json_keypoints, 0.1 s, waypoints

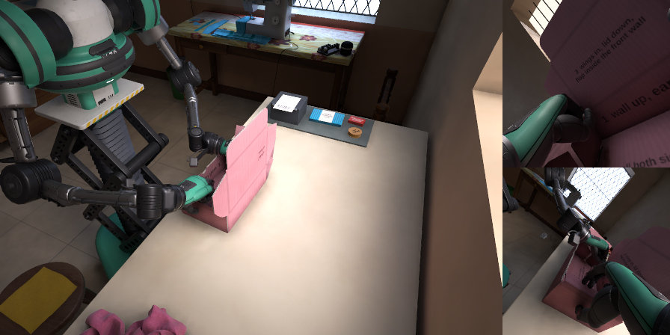R 447 -151 61, 8 28 -96, 12 95 29, 40, tips 15 21 124, 23 75 125, 6 76 124, -10 40 63, -21 39 57. L 536 57 49, 71 12 -69, -68 -9 -72, 0, tips 35 -65 102, 21 -42 63, 5 -40 63, -10 -38 59, -22 -37 55. Base. Camera 805 -620 697, -30 69 -66, 92 40 0
{"right": {"points": [437.4, -184.9, 175.3, 443.1, -179.3, 51.9, 449.9, -122.6, 69.3], "thumb": [14.7, 20.8, 123.5], "index": [23.5, 75.2, 124.7], "middle": [6.3, 76.0, 124.3], "ring": [-9.6, 40.1, 62.9], "little": [-21.4, 39.3, 57.0]}, "left": {"points": [449.9, 43.2, 132.2, 528.8, 56.1, 42.1, 542.5, 58.0, 56.5], "thumb": [34.9, -64.9, 102.2], "index": [20.7, -41.7, 63.1], "middle": [5.4, -40.0, 63.0], "ring": [-10.0, -37.7, 58.6], "little": [-22.2, -37.4, 54.7]}, "base": [0.0, 0.0, 0.000]}

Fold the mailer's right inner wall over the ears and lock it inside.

{"right": {"points": [440.3, -188.8, 167.5, 447.1, -172.6, 46.9, 451.9, -132.6, 60.0], "thumb": [15.0, 24.5, 123.1], "index": [23.5, 72.2, 124.7], "middle": [6.4, 73.5, 124.0], "ring": [-9.7, 40.4, 60.7], "little": [-20.5, 39.3, 55.8]}, "left": {"points": [452.7, 44.9, 111.3, 535.9, 59.5, 25.5, 548.8, 61.4, 40.7], "thumb": [34.3, -65.5, 101.8], "index": [20.7, -41.5, 63.1], "middle": [5.4, -39.2, 71.0], "ring": [-10.0, -37.8, 58.4], "little": [-22.8, -36.9, 55.5]}, "base": [0.0, 0.1, 0.000]}
